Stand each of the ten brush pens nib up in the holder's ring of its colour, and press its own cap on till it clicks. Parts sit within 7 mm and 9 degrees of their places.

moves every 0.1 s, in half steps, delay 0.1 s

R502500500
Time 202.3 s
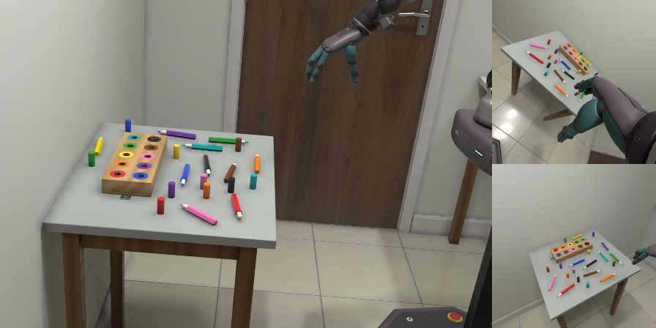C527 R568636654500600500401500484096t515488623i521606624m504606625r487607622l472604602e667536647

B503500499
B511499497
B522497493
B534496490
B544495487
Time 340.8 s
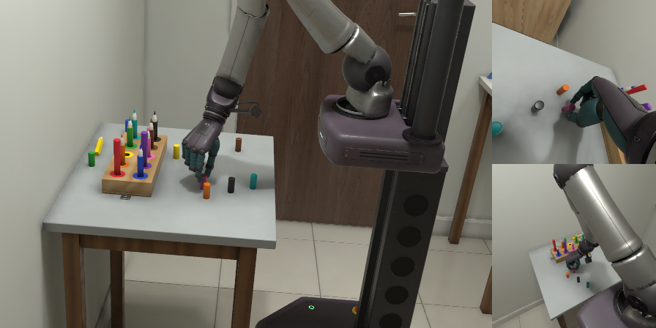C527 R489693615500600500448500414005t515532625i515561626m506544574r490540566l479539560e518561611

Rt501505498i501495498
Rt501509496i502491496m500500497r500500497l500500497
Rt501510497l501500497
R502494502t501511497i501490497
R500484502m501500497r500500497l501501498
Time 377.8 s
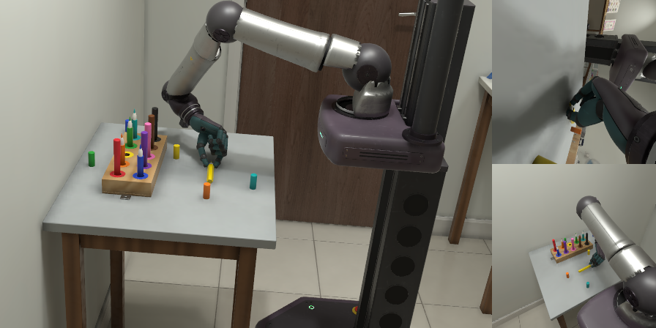C527 R493699647502561421600500503002t515533624i516557627m506543574r490540566l479539559e498600636

R502492500t501510497i502490496m500500497r500500497l501500497
R502480500t501508497i501492497
R500452500502502500500t501505499i501496499m500500497r500500497
R498424498504506499500t500504499m500500497r500500497l500500498
R487400494514522500500m500500497
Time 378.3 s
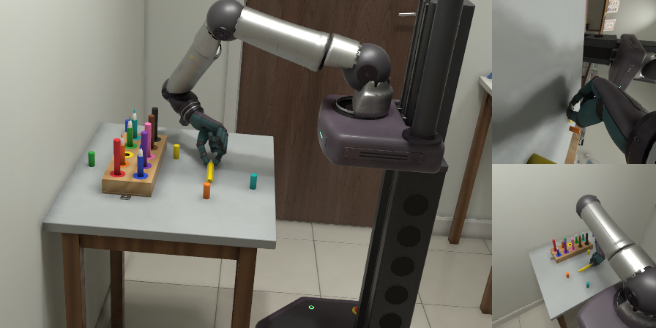C527 R493697647502561421600500502001t515534624i516556625m506544571r490540563l479539557e498598635

R474386490524540498500i500496499m500500497r500501498l500501498
R459378484536562494500
R448376480545576489500
R440374477548586480500
R435376476547590475500
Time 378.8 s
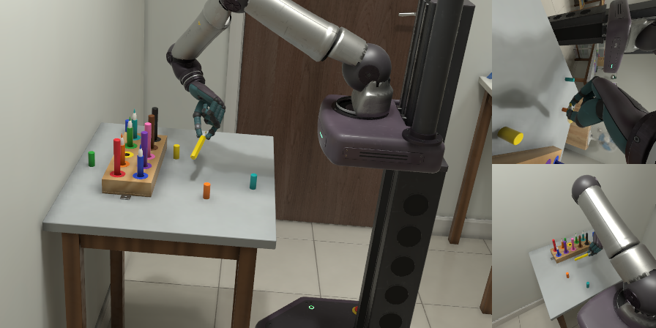C527 R485673645480577440595500468001t515534624i516556626m506544568r491541560l479540554e508573625

R432376476544594469500
R431378474539594464500
R427378475534594458500
R426380477529594455500
R424392479523594450500t501506499i501495498r499501499
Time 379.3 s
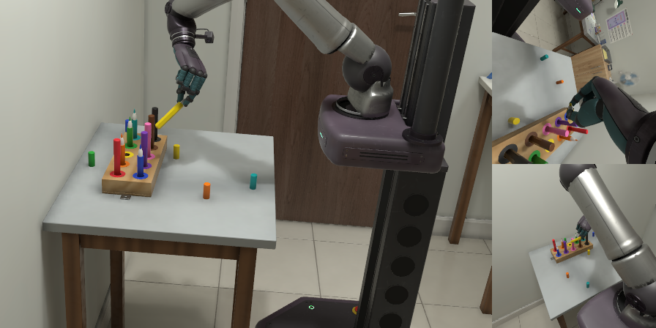C527 R470649642476595482556499417001t515534624i516556626m506544568r491541560l479540554e518561612

R424410481518594449500t501507498i501494497m500500499l500500499
R422440482510594446500t501508498i501493497m500501498r499501498e479522507
R423468484504594445500t501508497i501492497m500500497r500501498l500501498e469532525
R421488488493594444500t501509497i501491497m500500497r500501498
R422496490488594447500m500500497r500501498l500501498
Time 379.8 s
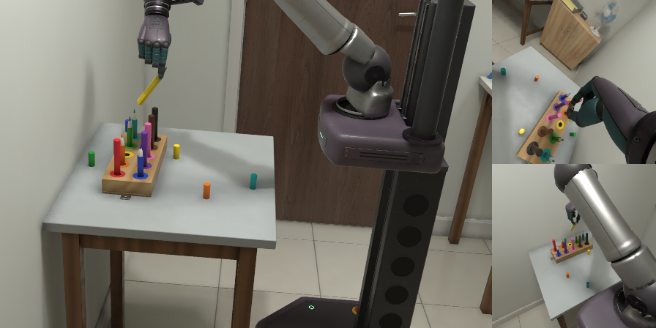C527 R457635639504600499501499400001t515534624i516556625m506545566r490542559l478541553e516563612

R424504494480594448500m500501498r500501498
R426510495474594451500
R429526497469592454500
R433542496466590461500
R443560497467578469500
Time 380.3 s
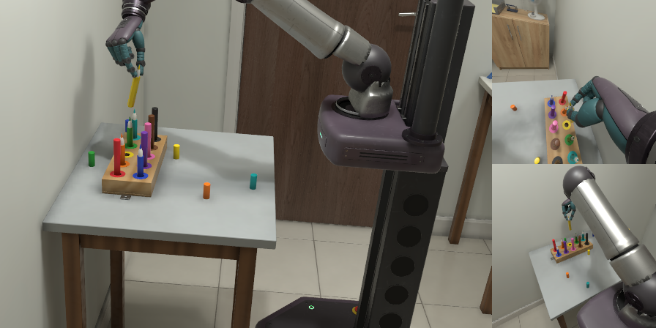C527 R441636635533590470435499424001t515535624i516556625m506545563r490543556l478542551e507575622

R457572499472562478500
R476576502480540487500
R488568502t501507498i501492498
R498550500t501506498i501493498
R500530500t501503499i501496499m500499501r500500501l501500501
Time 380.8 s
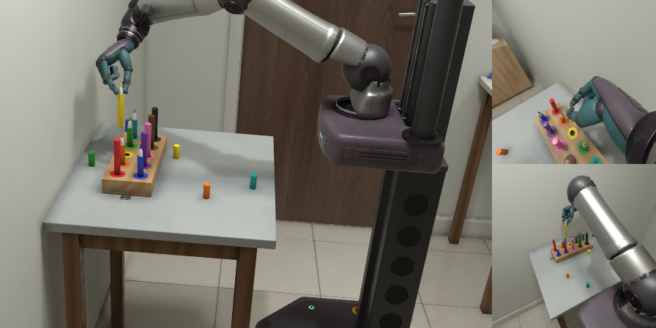C527 R433650634530579446413499451001t515535624i516556625m506545563r490543556l478542551e504581625

R502514502m500499503r500499502l501499502
Rr500499503
Rm500500503l500499502
hold
hold
